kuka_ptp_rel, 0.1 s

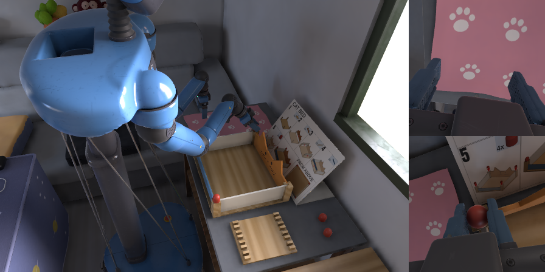R joints -48 34 66 -36 -77 59, 600 165 131, 66 -12 -74, -18 -98 0, 29. L joints 35 4 112 0 -115 -35, 378 427 80, 0 0 -100, 0 -100 0, 94. Torso joints 656. Base. Camera 55 -866 1082, 19 72 -67, 97 -25 0

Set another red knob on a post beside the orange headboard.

R: PTP_REL {A1 0.00, A2 -0.04, A3 0.07, A4 -0.01, A5 -0.01, A6 0.00}
R: GRIP(43.8)
L: PTP_REL {A1 0.01, A2 -0.03, A3 0.06, A4 0.00, A5 -0.02, A6 -0.01}
